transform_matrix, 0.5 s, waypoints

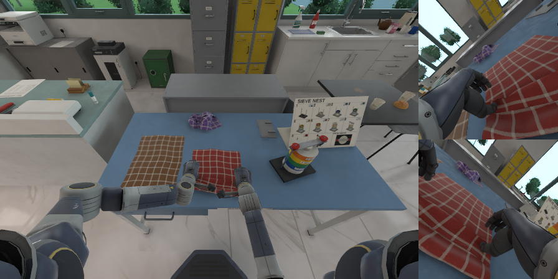R 480 -139 827, 34 -2 -94, 94 -6 34, 39, tips 14 20 125, 21 74 126, 4 74 125, -13 75 122, -28 77 109. L 518 68 828, 34 -2 -94, -94 6 -34, 40, tips 15 -19 124, 21 -74 126, 4 -74 125, -13 -75 122, -28 -77 109. Base. Head 0 48. Camera 112 1 1540, 67 0 -75, 0 -100 0
right matrix: 0.066 0.939 0.338 0.480 0.998 -0.064 -0.017 -0.139 0.006 0.339 -0.941 0.827; gripper: 0.039; thumb: 0.014 0.020 0.125; index: 0.021 0.074 0.126; middle: 0.004 0.074 0.125; ring: -0.013 0.075 0.122; little: -0.028 0.077 0.109
left matrix: -0.064 -0.939 0.337 0.518 -0.998 0.060 -0.023 0.068 0.002 -0.338 -0.941 0.828; gripper: 0.040; thumb: 0.015 -0.019 0.124; index: 0.021 -0.074 0.126; middle: 0.004 -0.074 0.125; ring: -0.013 -0.075 0.122; little: -0.028 -0.077 0.109
base: 0.000 0.000 0.000
head: 0.001 0.839

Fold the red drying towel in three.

right matrix: 0.066 0.939 0.339 0.483 0.998 -0.064 -0.017 -0.139 0.006 0.339 -0.941 0.827; gripper: 0.040; thumb: 0.015 0.019 0.125; index: 0.021 0.073 0.126; ring: -0.012 0.075 0.122; little: -0.028 0.076 0.109
left matrix: -0.063 -0.939 0.338 0.520 -0.998 0.059 -0.023 0.068 0.002 -0.339 -0.941 0.828; index: 0.021 -0.073 0.126; little: -0.028 -0.076 0.109
